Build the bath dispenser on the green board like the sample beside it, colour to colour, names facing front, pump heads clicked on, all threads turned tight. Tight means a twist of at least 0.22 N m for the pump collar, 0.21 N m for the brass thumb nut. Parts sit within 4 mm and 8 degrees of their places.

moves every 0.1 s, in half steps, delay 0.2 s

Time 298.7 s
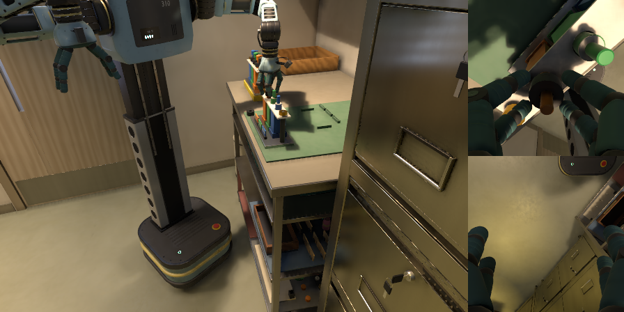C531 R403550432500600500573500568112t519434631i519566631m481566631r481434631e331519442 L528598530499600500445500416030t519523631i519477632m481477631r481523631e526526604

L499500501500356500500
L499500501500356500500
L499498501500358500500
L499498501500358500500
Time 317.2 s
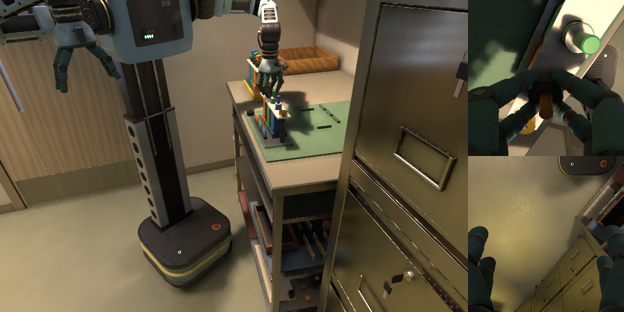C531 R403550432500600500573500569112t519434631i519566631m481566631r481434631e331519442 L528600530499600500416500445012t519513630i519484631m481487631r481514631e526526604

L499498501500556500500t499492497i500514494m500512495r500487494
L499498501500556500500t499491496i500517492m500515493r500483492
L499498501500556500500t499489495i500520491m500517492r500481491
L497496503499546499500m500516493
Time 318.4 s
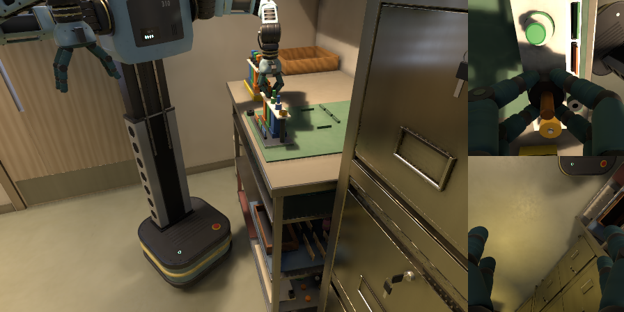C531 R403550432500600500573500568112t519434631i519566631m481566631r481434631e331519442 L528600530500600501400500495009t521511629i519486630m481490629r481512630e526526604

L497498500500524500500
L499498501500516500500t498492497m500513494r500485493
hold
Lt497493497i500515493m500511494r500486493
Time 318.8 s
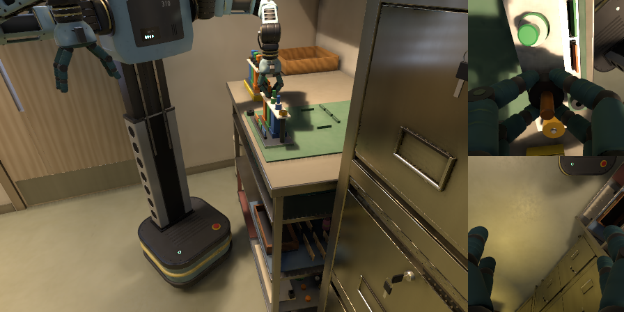C531 R403550432500600500573500569112t519434631i519566631m481566631r481434631e331519442 L528600530500600501400500504009t521510629i519485630m481491629r481512630e526526604

Lt497494497i500514494m500510495r500487494
Li500513495r500488495
Lt499496498i500512495m500507496r500490495
Lt499503500i500504498m500499499r500498498
Lt499510502i500495501m500489502r500507501
Lt498512502i500492501m500486502r500510501
L496494501t498513502i500492501m500484502r500511501
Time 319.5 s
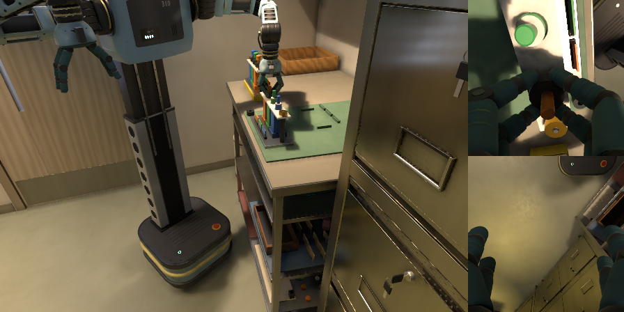C531 R403550432500600500573500569112t519434631i519566631m481566631r481434631e331519442 L528600530500600501400500506011t522511629i519484630m481491629r481513630e526526604

L497486500t497509501i500493501m500486502r500508501
L499470501t498503501i500497501m500495501r500503501
L499450501t499500500i500499500m500500501
L499432501t500498500i500501500m500502500
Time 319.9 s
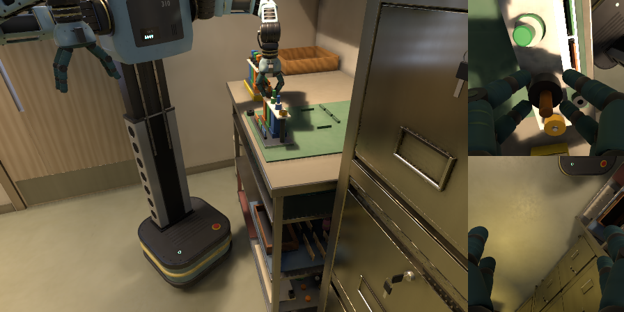C531 R403550432500600500573500568112t519434631i519566631m481566631r481434631e331519442 L528599530500600501400500507032t519525631i519477631m481475631r481524631e526526604

L497422503
L499424501
L499438501
L499458501
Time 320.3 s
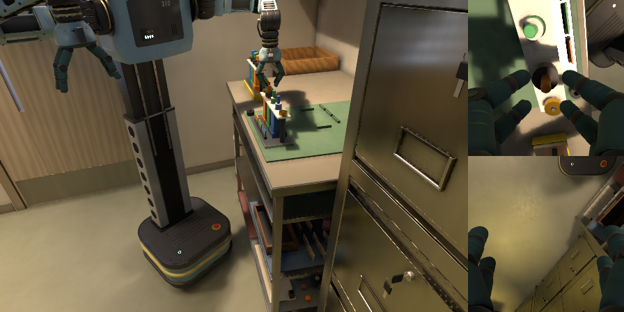C531 R403550432500600500573500568112t519434631i519566631m481566631r481434631e331519442 L528588530500600500400500507030t519523631i519477631m481476631r481523631e525524605

hold
hold
hold
hold
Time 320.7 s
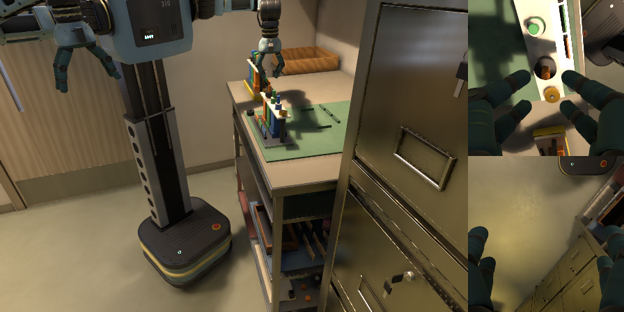C531 R403550432500600500573500568112t519434631i519566631m481566631r481434631e331519442 L528581530500600501400500507030t519523631i519477631m481476631r481523631e525523606

B502501497
B506502487
B513504471
B521505456
L503500497 B528507443
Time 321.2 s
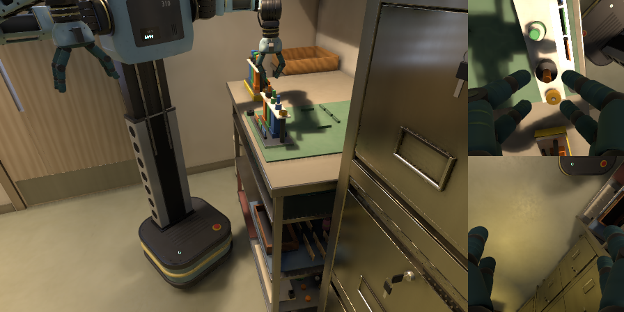C531 R401550432500600500574500567112t519434631i519566631m481566631r481434631e331519442 L528581527500600501400500510030t519523631i519477631m481476631r481523631e527523604

B533508434
B536509426
B538509423
B537509422
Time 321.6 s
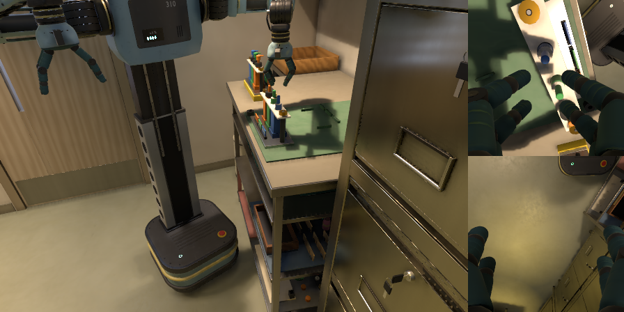C531 R393550428500600500584500554112t519434631i519566631m481566631r481434631e325519449 L534581501500600501403500526030t519523631i519477631m481476631r481523631e543523580

B536509426
B533508432
B528507442
B522505454
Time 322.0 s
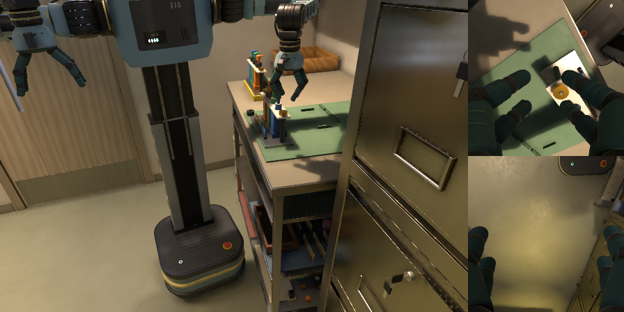C531 R382550425500600500594500534112t519434631i519566631m481566631r481434631e320519461 L535581466500600501411499546030t519523631i519477631m481476631r481523631e561522542

B515504468
B508502483
hold
hold
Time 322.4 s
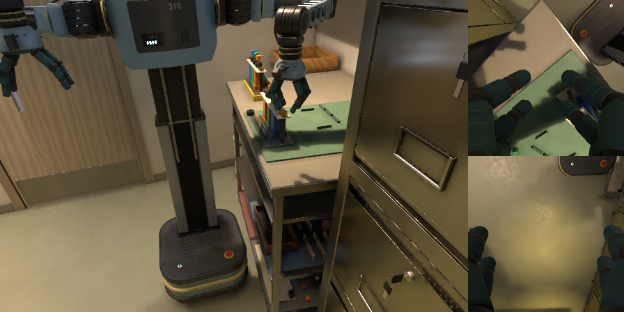C531 R375550424500600500597500523112t519434631i519566631m481566631r481434631e317519470 L532581447500600501418499557030t519523631i519477631m481476631r481523631e567522516

hold
hold
hold
L509502503500490500500t500508500i500492500m500493500r500508500
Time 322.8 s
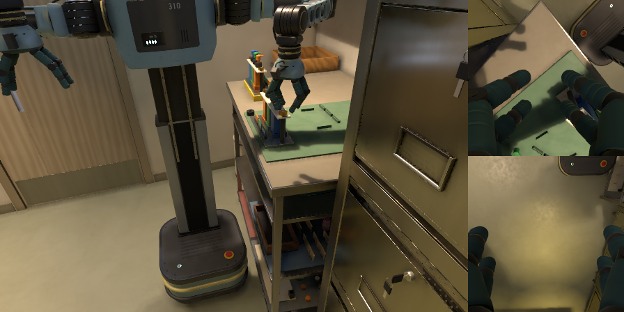C531 R374550425500600500597500522112t519434631i519566631m481566631r481434631e317519470 L532581447500600501418500557030t519523631i519477631m481476631r481523631e568522514

L517504511500476497500
L536508521500450494500
L551514527498428493500
L566520533498406490500m500498500
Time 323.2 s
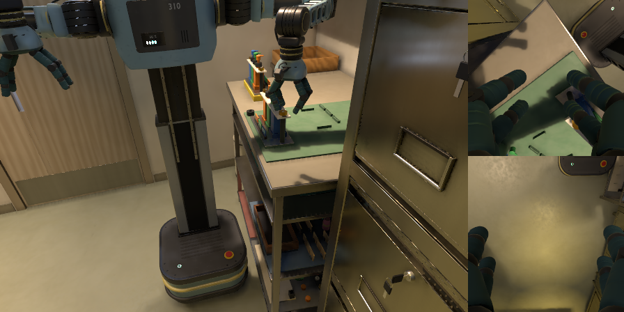C531 R374550425500600500597500522112t519434631i519566631m481566631r481434631e317519470 L533582447501600501414500550042t519529631i519471631m481471631r481529631e568522515

L574522536497394489500
L578524537496388487500
L581522537493386487500
L580524538493386487500
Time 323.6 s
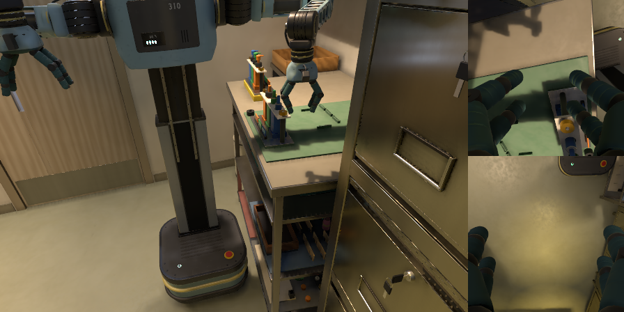C531 R374550425500600500597500522112t519434631i519566631m481566631r481434631e317519470 L544585452505600502400505500045t519531631i519469631m481469631r481531631e567522522

L580522538490386487500
L580524538488388486500
L581522537487388485500e492496537
L580524538486388486500e491502533
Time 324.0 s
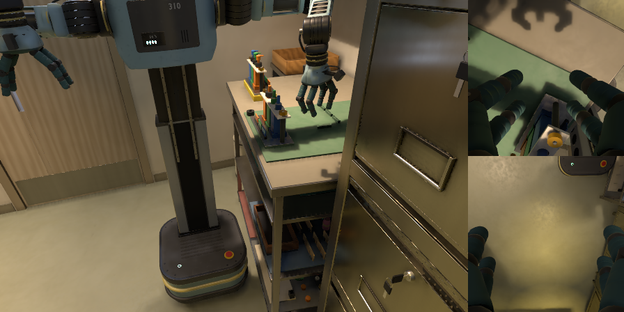C531 R374550425500600500597500522112t519434631i519566631m481566631r481434631e317519470 L558589458510599502421510439045t519531631i519469631m481469631r481531631e566520530

L578522537483386486500
L578524537483388486500
L580522538480388486500
L580522538479388485500
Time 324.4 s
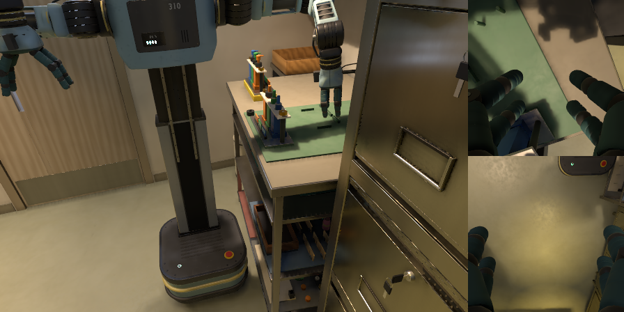C531 R375550425500600500597500522112t519434631i519566631m481566631r481434631e317519470 L571593464516599503475507403045t519531631i519469631m481469631r481531631e564519536

L580522538477388486500
L578524540476388485500
L580524538474390483500
L580524538473390485500e497504509
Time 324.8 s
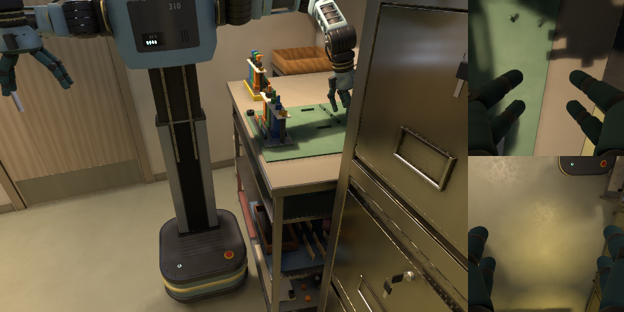C531 R375550425500600500597500522112t519434631i519566631m481566631r481434631e317519470 L585597470522598504538495408045t519531631i519469631m481469631r481531631e562518539

L578522537471390484500e497508509
L578522537469390484500
L580522538469390484500
L580524538466392484500
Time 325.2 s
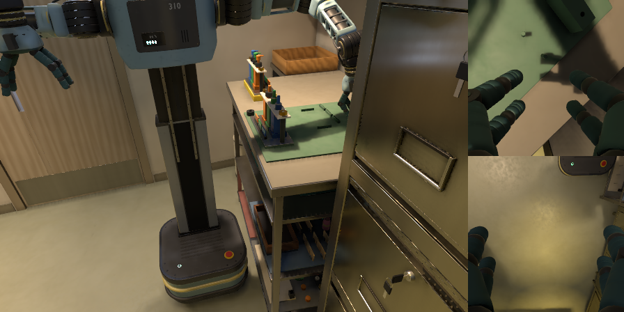C531 R375550425500600500597500522112t519434631i519566631m481566631r481434631e317519470 L598601476528596504584478450045t519531631i519469631m481469631r481531631e562519541

L580524538463392484500
L578522537462392482500
L578522537462392482500
Re500498500 L578522537460394484500e505514489
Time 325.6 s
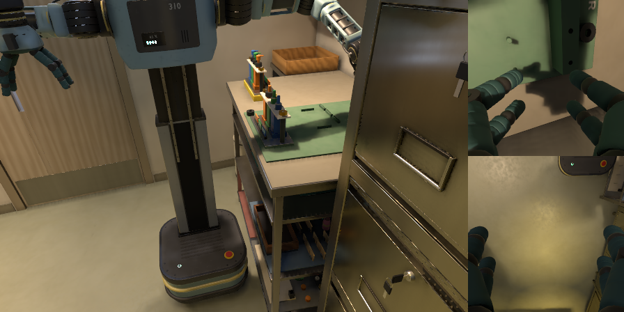C531 R375550425500600500597500522112t519434631i519566631m481566631r481434631e317519470 L612605482533594505593466513045t519531631i519469631m481469631r481531631e562519541

L578522537459394482500
L578522537456396482500
L578524537456396482500
L577526538453398482500
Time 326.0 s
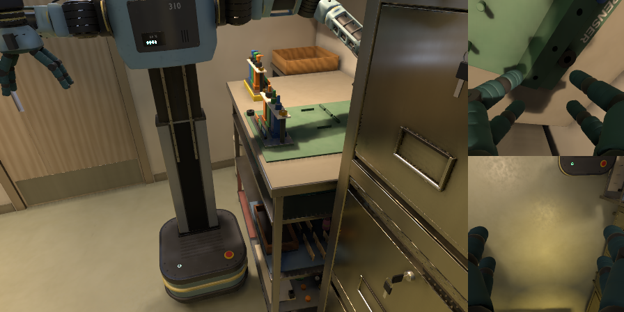C531 R375550425500600500597500522112t519434631i519566631m481566631r481434631e317519470 L625609488539592506564469570045t519531631i519469631m481469631r481531631e563521538

L574528536456402482500
L563536530460416484500
L550542523467434488500
L533544515479458490500
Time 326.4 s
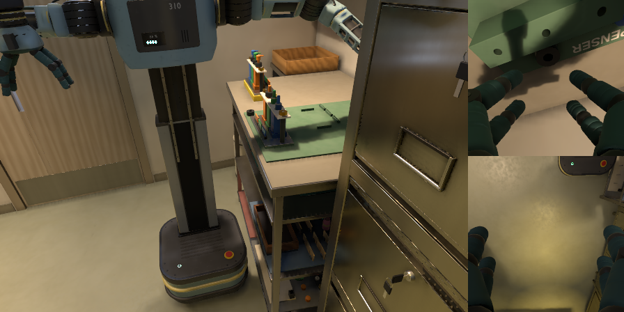C531 R375550425500600500597500522112t519434631i519566631m481566631r481434631e317519470 L640615495544589507505490599045t519531631i519469631m481469631r481531631e565524531

L517536508489478495500
L504522504494490497500
hold
L497502503
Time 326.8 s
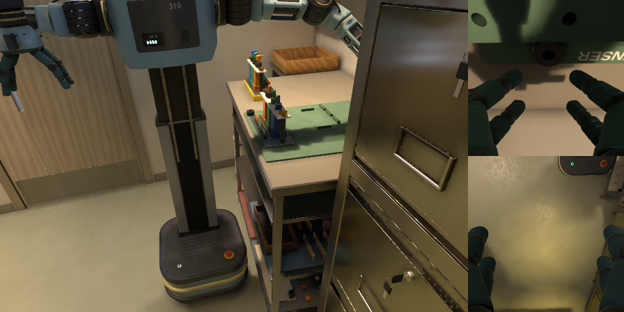C531 R375550425500600500597500522112t519434631i519566631m481566631r481434631e317519470 L644621496546588507486499599045t519531631i519469631m481469631r481531631e567526525

hold
hold
hold
hold
hold
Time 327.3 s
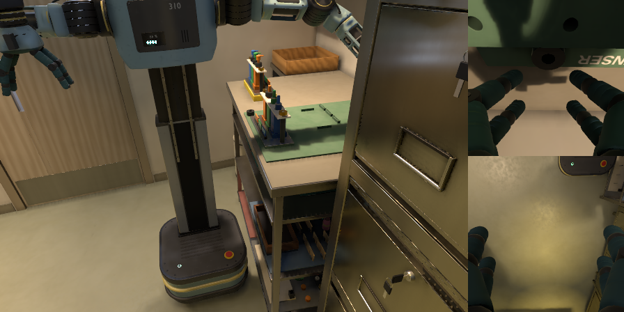C531 R375550425500600500597500522112t519434631i519566631m481566631r481434631e317519470 L644622497546588507485500599045t519531631i519469631m481469631r481531631e567526524

L497496500
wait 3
L496502504
L494508506
L493522507
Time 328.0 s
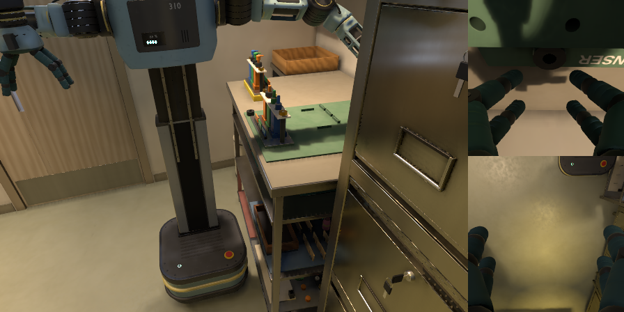C531 R375550425500600500597500522112t519434631i519566631m481566631r481434631e317519470 L644622496546588507485500599045t519531631i519469631m481469631r481531631e567526524

L492532506501502501500
L493536504
L494530503
L497518503
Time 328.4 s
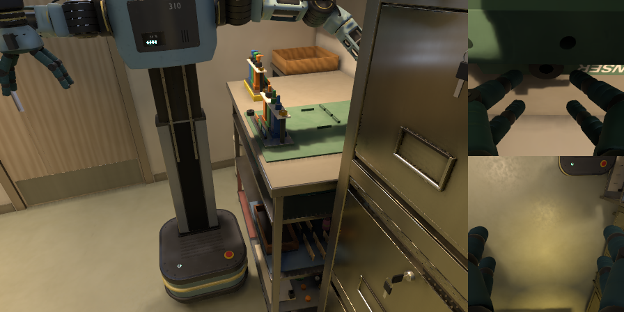C531 R375550425500600500597500522112t519434631i519566631m481566631r481434631e317519470 L643626497546588507486500599045t519531631i519469631m481469631r481531631e567527522

L499508501
hold
hold
hold
